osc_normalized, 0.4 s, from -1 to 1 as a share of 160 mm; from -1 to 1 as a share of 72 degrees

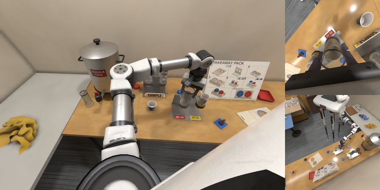R 517 -475 221, 0 0 -100, 84 54 0, 60. Base. Camera 240 -35 702, 60 -30 -74, -45 -89 0

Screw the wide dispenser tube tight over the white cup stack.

[0.001, -0.003, 0.000, 0.001, -0.001, 0.003, -0.39, 0.000, 0.000, 0.000]
